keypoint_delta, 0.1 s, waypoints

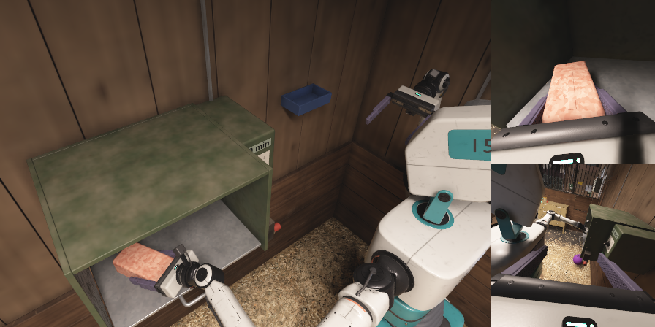R 445 571 833, -72 35 -60, -65 -4 76, 128. L -309 870 537, -82 42 39, 43 0 90, 90. Camera 917, 0 65 76, 100 0 0

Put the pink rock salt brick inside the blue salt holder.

R503500500501501500500498499 L516475496499497496502496517
